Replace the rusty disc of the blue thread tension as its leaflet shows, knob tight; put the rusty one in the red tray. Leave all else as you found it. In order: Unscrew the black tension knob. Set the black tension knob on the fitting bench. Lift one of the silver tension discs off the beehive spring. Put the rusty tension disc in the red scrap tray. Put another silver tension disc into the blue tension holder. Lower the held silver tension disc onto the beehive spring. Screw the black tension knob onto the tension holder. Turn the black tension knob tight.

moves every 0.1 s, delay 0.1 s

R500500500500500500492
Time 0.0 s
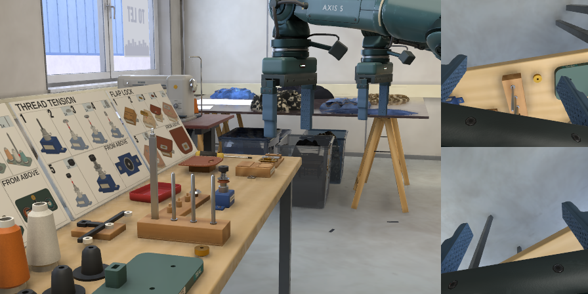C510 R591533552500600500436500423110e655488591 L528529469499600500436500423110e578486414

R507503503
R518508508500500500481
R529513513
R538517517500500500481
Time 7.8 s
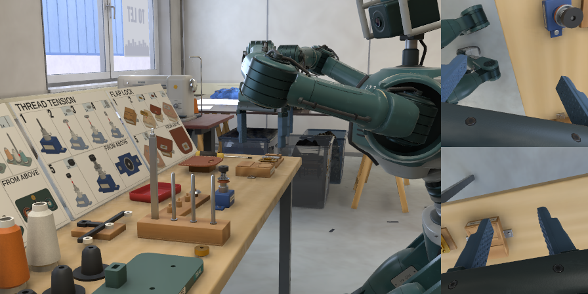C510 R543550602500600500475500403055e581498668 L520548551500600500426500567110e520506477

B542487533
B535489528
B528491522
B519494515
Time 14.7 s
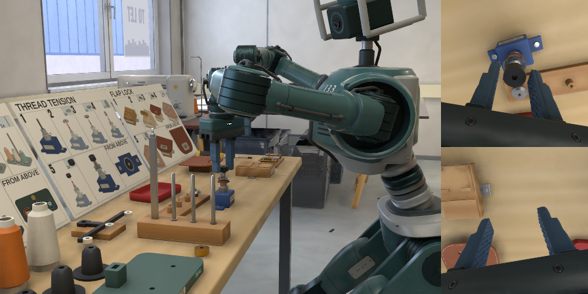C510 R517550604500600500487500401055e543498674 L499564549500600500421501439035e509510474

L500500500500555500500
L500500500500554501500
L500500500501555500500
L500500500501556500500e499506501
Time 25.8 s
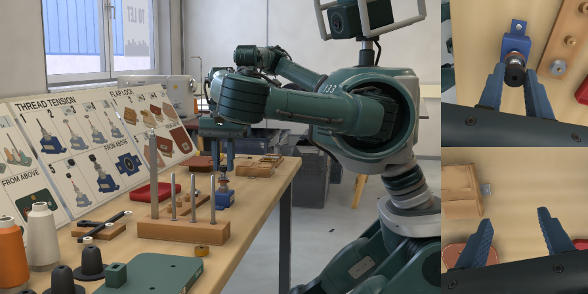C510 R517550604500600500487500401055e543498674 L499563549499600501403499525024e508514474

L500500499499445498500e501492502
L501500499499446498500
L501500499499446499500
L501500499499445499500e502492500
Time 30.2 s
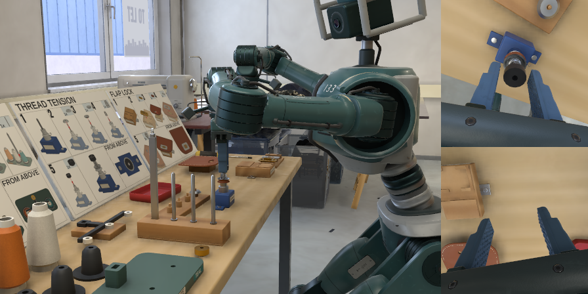C510 R517550604500600500487500401055e543498674 L500563549501600500519500598035e507518475

L500500500501555500500
L500500500501555500500e499505502
L500500500501554500500
L500500500500542500500
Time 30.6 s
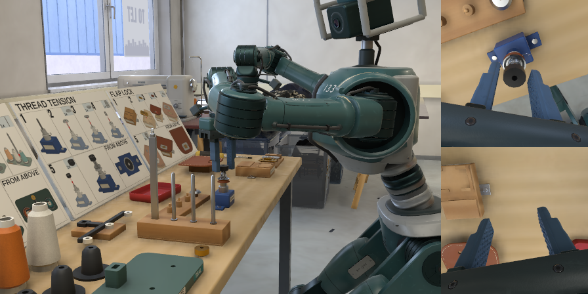C510 R517550604500600500487500401055e543498674 L500563549500600500586500552035e507520475

L500500500500520500500
hold
L500500500
hold
L500500500500500500465
hold
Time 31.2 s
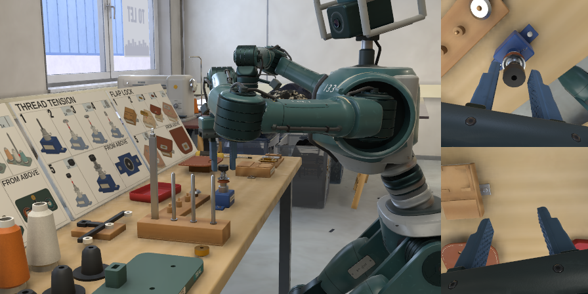C510 R517550604500600500487500401055e543498674 L500563549500600500597500526035e507521475

hold
hold
L500500500
hold
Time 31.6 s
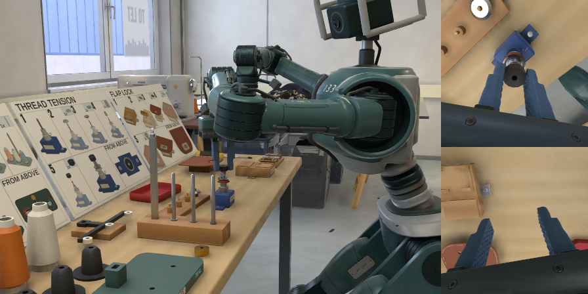C510 R517550604500600500487500401055e543498674 L500563549500600500597500526024e507521475

L500500500500487500500e501496498
L500500500500465500500
L500500500499450500500
L500500500499446500500
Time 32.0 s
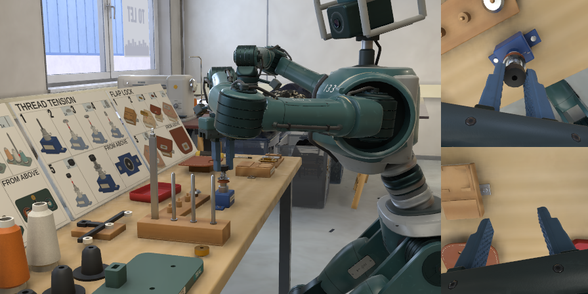C510 R517550604500600500487500401055e543498674 L500563549500600501582500557024e507520475

L500500500499446500500e501493499
L500500500499446500500
L500500500499445500500
L500500500499444500500e501494499
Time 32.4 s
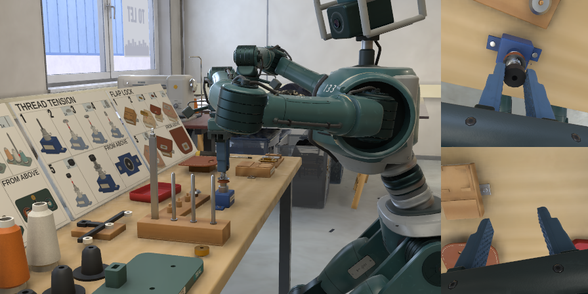C510 R517550604500600500487500401055e543498674 L500563549500600501514499599024e507518474

L500500500499446500500
L500500500499446499500
L500500500499446499500e501493500
L500500500498445499500
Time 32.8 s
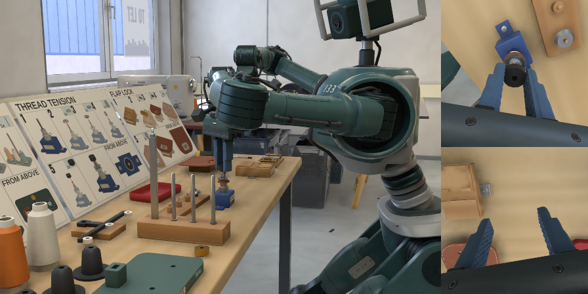C510 R517550604500600500487500401055e543498674 L500563549500600501436499577024e508516474

L500500500498444499500
L500500500499446499500
L500500500499446499500e501492501
L500500499499445499500
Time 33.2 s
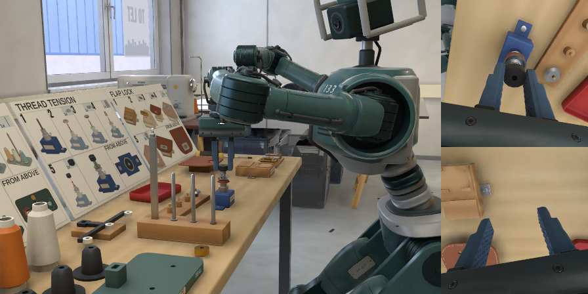C510 R517550604500600500487500401055e543498674 L499563549500600501400500504024e508514474

L501500500499446499500
L501500500499446499500
L501500500499446499500e502490501
L501500500499445499500
